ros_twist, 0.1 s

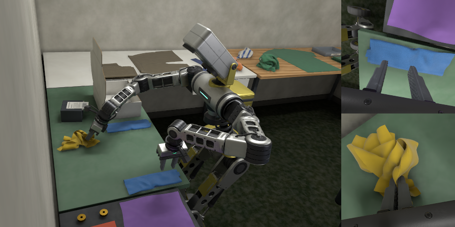R 628 -169 32, 46 -19 -87, -38 -92 0, 3. L 368 222 114, 0 -18 -98, 100 -1 0, 39. Base. Camera 790 1038 895, -38 -78 -50, -92 38 11

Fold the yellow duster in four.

right_twist: {linear: {x: -0.015, y: 0.112, z: 0.084}, angular: {x: 0.00, y: 0.00, z: 0.09}}
right_gripper: {position: 0.003}
left_twist: {linear: {x: 0.000, y: 0.000, z: 0.000}, angular: {x: 0.00, y: 0.00, z: 0.00}}
left_gripper: {position: 0.039}
cmd_vel: {linear: {x: 0.000, y: 0.000}, angular: {z: 0.00}}
